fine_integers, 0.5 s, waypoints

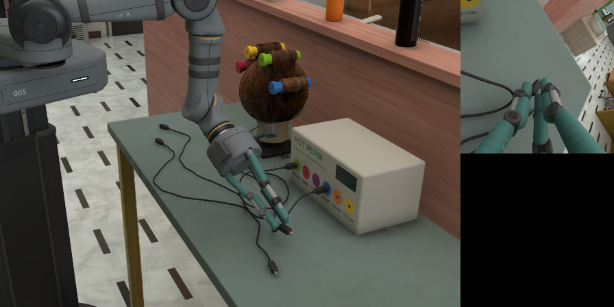R 578 285 66, 84 -4 -54, 54 -2 84, 16. Base. Camera 1252 -440 659, -68 60 -42, 66 75 0
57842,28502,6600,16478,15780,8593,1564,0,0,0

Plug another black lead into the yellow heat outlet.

58871,30609,9149,13254,19654,10675,0,-2,0,0
